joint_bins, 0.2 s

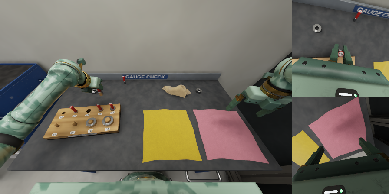R joints 32 81 -20 117 127 -122 87, 379 -432 980, -1 -1 -100, -26 -97 1, 110. L joints 46 44 -32 118 79 -112 73, 538 256 969, 54 -6 -84, -11 -99 1, 14. Torso joints 314. Base. Head 0 50. Camera 152 0 1346, 64 0 -77, 0 -100 0

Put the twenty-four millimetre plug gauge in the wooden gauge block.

128 128 128 128 128 128 128 255 111 150 141 141 129 140 129 0 128 128 128 128 128 128
